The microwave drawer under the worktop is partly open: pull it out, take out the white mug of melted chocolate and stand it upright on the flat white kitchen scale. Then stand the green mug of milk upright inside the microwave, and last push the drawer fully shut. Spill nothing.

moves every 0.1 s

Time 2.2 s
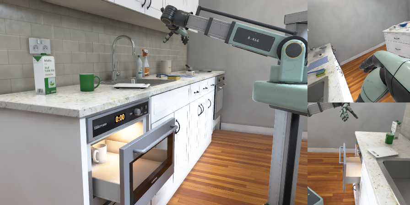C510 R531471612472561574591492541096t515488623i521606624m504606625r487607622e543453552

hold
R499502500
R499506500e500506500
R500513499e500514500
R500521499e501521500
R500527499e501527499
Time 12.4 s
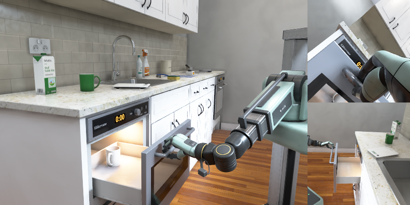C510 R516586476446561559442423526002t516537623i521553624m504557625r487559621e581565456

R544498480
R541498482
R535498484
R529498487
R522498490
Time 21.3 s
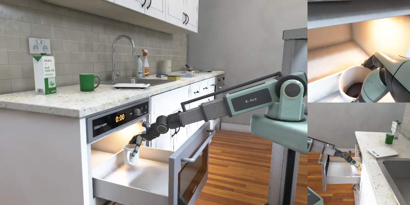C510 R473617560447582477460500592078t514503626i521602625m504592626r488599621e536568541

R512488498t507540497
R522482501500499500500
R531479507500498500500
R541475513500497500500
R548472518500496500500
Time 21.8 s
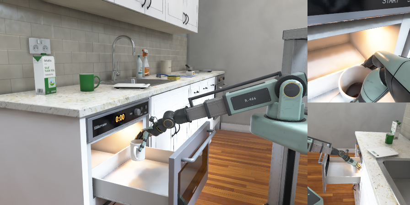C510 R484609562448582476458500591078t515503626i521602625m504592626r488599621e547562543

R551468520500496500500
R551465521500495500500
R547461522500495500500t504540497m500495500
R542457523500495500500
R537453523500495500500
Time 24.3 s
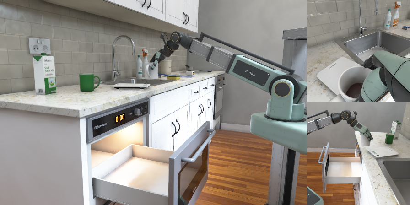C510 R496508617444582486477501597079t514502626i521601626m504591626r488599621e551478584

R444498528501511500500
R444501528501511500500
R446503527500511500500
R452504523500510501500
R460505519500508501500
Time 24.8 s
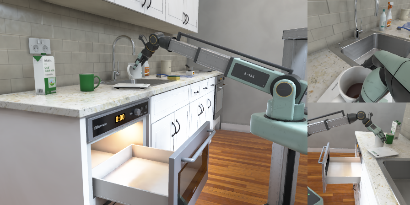C510 R471510630443582496494500600079t514502626i521601626m504591626r488599621e524478591

R473508513501505500500
R484512507500503500500
R493515503t506540498m501497500
R498514500
R500509499
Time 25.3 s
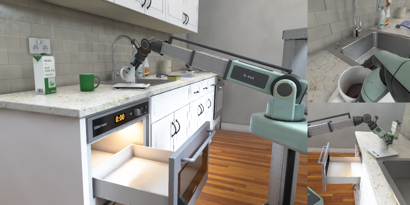C510 R463515635443582499499500600079t514502626i521601626m504591626r488599621e515483594

R501503499
hold
hold
hold
hold
R500497499
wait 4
R501500499
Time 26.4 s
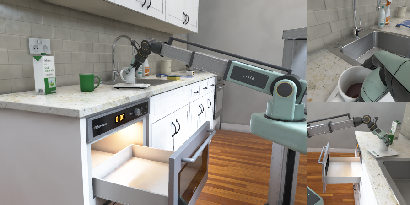C510 R463517634443582499499500600079t515502626i521601626m504591626r488599621e516484594

R501502499
R500504499
R500505499
R500505499
R501505499
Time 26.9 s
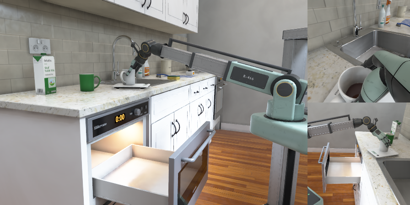C510 R463519634443582499499500600079t515502626i521601626m504591626r488599621e516486594

R500505499
R500498499
hold
hold
hold
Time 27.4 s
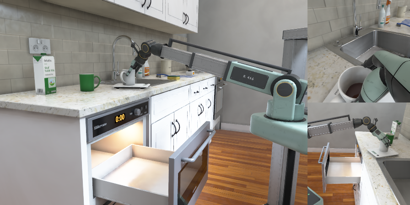C510 R463519634443582499499500600079t515502626i521601626m504591626r488599621e516486594

hold
hold
R500499499t505536499i499474503m499497500
Rt502516501i499489502m500499500
Rt500499500i500501500m501500500
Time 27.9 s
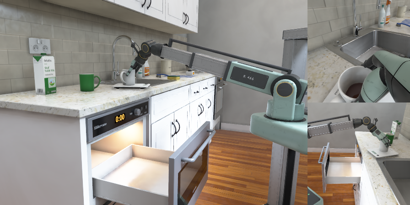C510 R463519634443582499499500600080t514501626i520601626m504591626r488599621e516486594

Rm501501500r500501500
Ri500501500
Rt501501501i500501500m500502500r500502500
R500499500t501500501m500502500r500503500
Rt501496500m500507500r500506500
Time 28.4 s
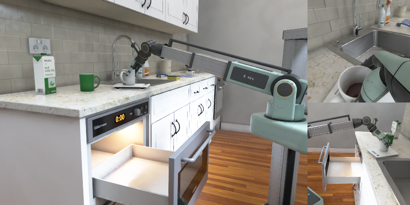C510 R463519634443582499499500600088t514495625i521604625m505594626r488601622e516486593

Rt501494498i501500500m499510499r500506500
Rt501493498i500501500m499511499
Rt501495498i500502499
Rt501497499i500502499
Rt500499500m500500499r500499500
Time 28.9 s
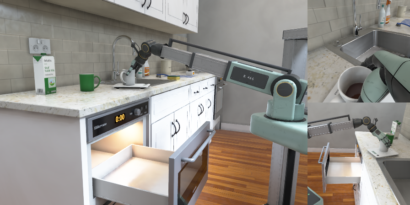C510 R463519634443582499499500600096t515487622i521606624m504606626r488607622e516486594

R502493499m500501500r499500500
R505485499
R510473499m500501500r500501500
R514465499
R509464497501499500500
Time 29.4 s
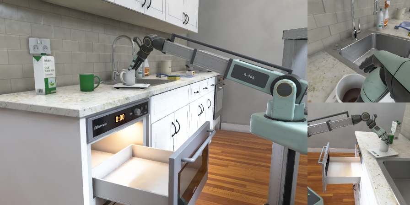C510 R466512634443582499499500600096t515487623i521606624m504606625r487607622e519479594

R498468493501498500500
R480476487501496500500
R464482480500493500500
R453489474500491500500
R447494468500490500500
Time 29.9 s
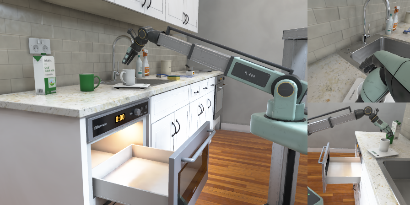C510 R455501626443582495490499599096t515487623i521606624m504606625r488607622e511470591

R446498464500490500500
R446501462500490500500
R447504461500490500500
R448506459500490500500
R451507459499490500500
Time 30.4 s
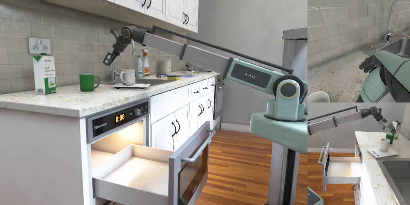C510 R430502609445582486474499597096t515487623i521606624m504606625r488607622e492470581

R455507461499491501500
R463506467500493501500
R472504474500494501500
R484502485
hold
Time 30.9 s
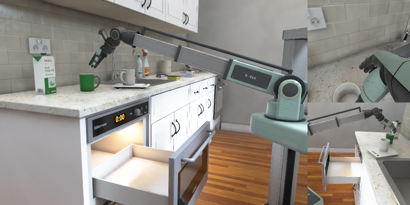C510 R417505597446582480465500594096t515487623i521606624m504606625r488607622e479472573

hold
R500499499
hold
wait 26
R498505499
R495512498
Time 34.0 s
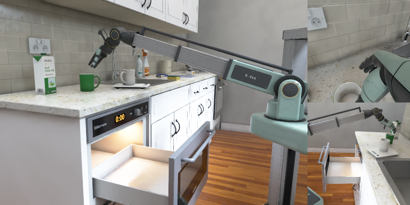C510 R417505596446582480465500594096t515487623i521606624m504606625r488607622e479473573

R491523496
R487530495
R486535495
R486535495t500504501i500496501m500496500r500496500
R488530495
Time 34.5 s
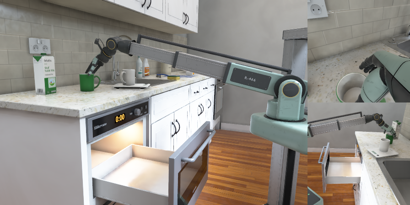C510 R411518595446582480465500594096t515488623i521605624m504606625r488606622e474485571

R491521496i500497501
R495511498r500499500
hold
R500500499
Rt500504500i500497500m500498500r500498500
Rt500507500i500493500m500494500r500495500
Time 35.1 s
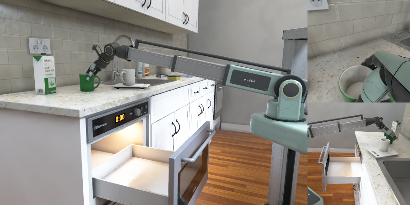C510 R409524594446582480465500594094t515492624i521602625m504602625r488603622e472490571

Rt500510500i500491500m500491500r500492500
Rt500510500i500490500m500490500r500490500
Rt500511500i500490500m500489500r500489500
Rt500507500i500495500m500489500r500489500
Rt500510500i500495500m500498500r500494500
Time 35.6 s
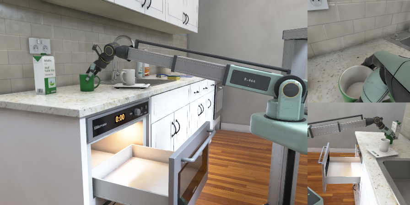C510 R409524594446582480465500594072t515503624i521591625m504591625r488588622e472490571

Rt501529498i500485501m500494500
Rt503546492i499475499m500489499r500495500
Rt504551488i499472498m500486499r500493500
Ri499471497m501485498
Rt503550487
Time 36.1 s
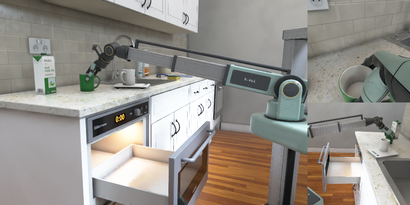C510 R409524594446582480465500594069t516506624i521590625m503591625r487586622e472490570

hold
hold
hold
hold
hold
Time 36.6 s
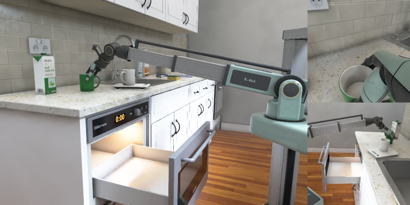C510 R409524594446582480465500594069t516506625i521590625m504591625r487586622e472490570

hold
hold
R500500501
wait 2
R500492500t501549487r501493500
R500485500
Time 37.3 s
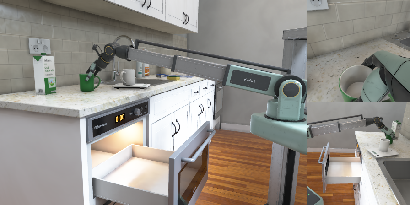C510 R409524594446582480465500594069t516506625i521590625m504591625r487586622e472490571

R502477498
R506474496
R516475490500502500500
R527480485500503500500
R540482478500505500500
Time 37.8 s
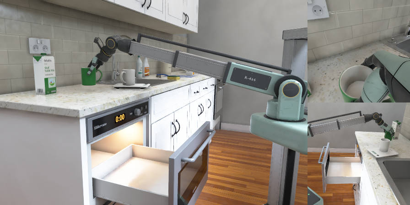C510 R414515591446582481467500594069t515506624i521590625m504591625r487587622e476481568

R548484474500506500500
R554485471500507499500
R555485469500507499500
R556487468500507500500
R556489468500507500500
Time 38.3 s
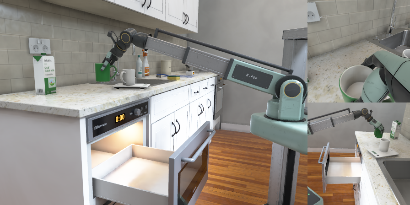C510 R437509579444582487477500597069t515506624i521590625m504591625r487587622e498477552

R557493469500507500500
R556495468500508499500
R557498468500508499500
R556501467500509499500
R556505468500509500500
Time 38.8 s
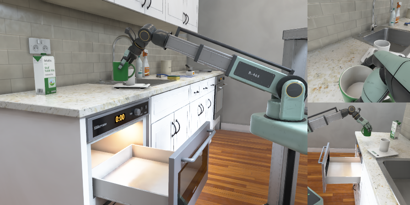C510 R463507565443582494489500599069t515506624i521590625m504591625r487587622e520477536

R555508468500509500500
R555513468500509499500
R554516468500509499500
R551522469500510499500
R548528470500511500500
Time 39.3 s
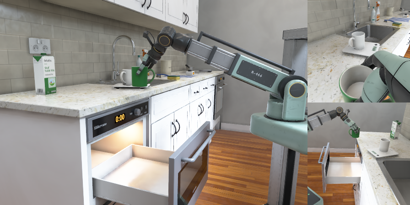C510 R487514551442582503504500600069t515506624i521590625m504591625r487587622e542484519

R543536472500511499500
R539543474500511499500
R532549477500511499500
R526554480499511499500
R519557484499510499500
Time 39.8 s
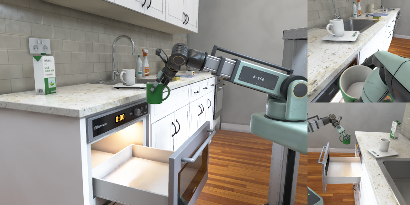C510 R504534540444582513522499598069t515506624i521590625m504591625r487587622e554501506

R514560487499510499500
R509560490500510500500t504549487r501493499
R504561491500510500500
R499561493500511499500
R495562495499511499500
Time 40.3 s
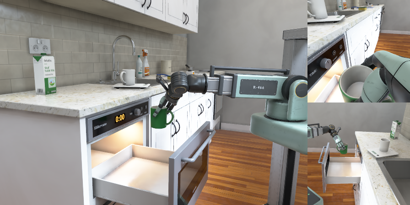C510 R508562535446581522537500593069t515506624i521590625m504591625r488587621e553524500

R489561498499512499500
R484560500499512499500
R478557503500513499500
R474555505500513499500
R470553507500513500500
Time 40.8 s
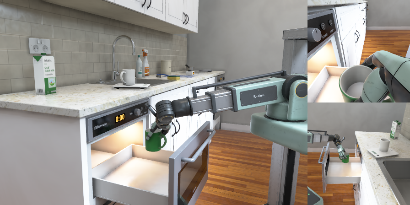C510 R501590536452582532555499584069t515506624i521590625m504591625r488587621e537546498

R468552508499512500500
R467551509499512500500
R469548509499511499500
R474543507500509499500
R480536506500507499500
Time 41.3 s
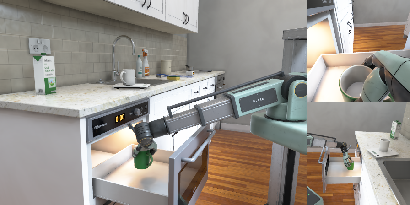C510 R487614540459582540569500572069t515506624i521590625m504591625r488587621e515567500

R487526504
R492518503i498471496r502492500
R496509501
hold
hold
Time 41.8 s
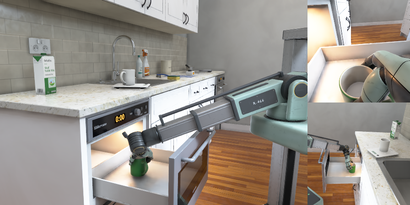C510 R483623542460582541571499570069t516506624i521590625m504591625r488587622e509575501

hold
hold
R500501500
R500503500
R500505500
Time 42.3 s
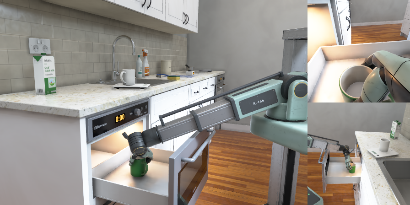C510 R483623542460582541571499570069t516506624i521590625m504591625r488587622e509575501

R501505499
R501505499
R500498500
hold
Rt500549487i498470497
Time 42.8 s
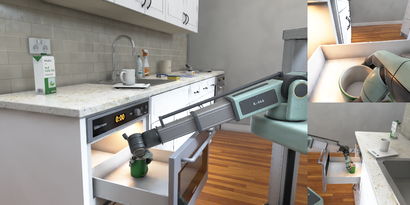C510 R483624542460582541571499570069t517506624i521590625m504591625r488586622e509576501

hold
hold
hold
R500500499t500542491i499475498m501487499r501494500
Rt500518499i499489500m500495500r500497500
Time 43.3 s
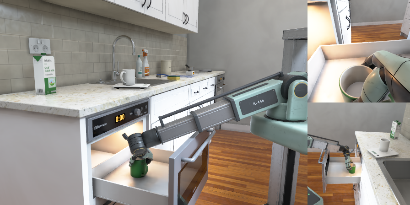C510 R483624542460582541571499570069t516506624i521590625m504591625r488587622e509576501

Rt500499500i500501500m500501500r500501500
hold
Ri500501500m500501500
Rt500501500m500501500r500501500
R500499500t500499500i499502500m500502500r500503500
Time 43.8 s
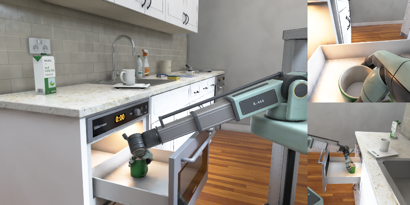C510 R483624542460582541571499570074t517503624i521592625m504593625r488588622e509576501

Rt500495500i499506500m500506500r500507500
Rt499490499i500509500m500508500r500509500
Rt499492500m500508500r500508500
Rt499497500i501502500m500504500r500503500
Ri500498501m501500500
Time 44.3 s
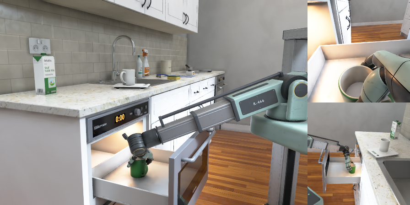C510 R483624542460582541571499570092t516494624i521601625m504602625r488598622e509576501

Rt499502500i500497500m500498500
Ri500497500m500497500
R500499500t500498500i500501500m500501500r500503500
R502493498t500495500i500505500m500505500r500507500
R504485496t500492499i500507499m500507500r500508500
R507474492i500505499r500507500
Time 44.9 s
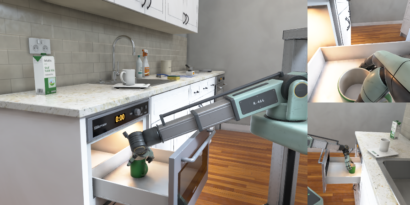C510 R483622541460582541571499570096t515491624i521603625m504604625r488604622e509574500

R509466489m500502500
R508463481500498501500r500501500
R506465473501497501500t500501500i500497501m500499500r500499500
R502468461502494501500i500496501r500496500
R501469452504492501500t500514503i500490502m500494500r500493500
